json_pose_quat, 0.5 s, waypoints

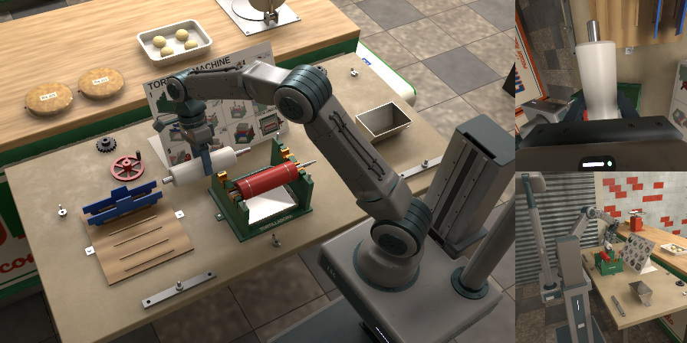R 325 -447 1010, 4 43 -90, -5 -90 -44, 56. Base. Camera 745 395 2103, -37 -53 -76, -84 54 4
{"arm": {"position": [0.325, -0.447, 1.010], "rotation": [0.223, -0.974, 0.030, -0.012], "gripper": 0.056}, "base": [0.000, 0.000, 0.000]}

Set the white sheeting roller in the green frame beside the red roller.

{"arm": {"position": [0.207, -0.433, 1.033], "rotation": [0.318, -0.947, 0.030, -0.013], "gripper": 0.045}}
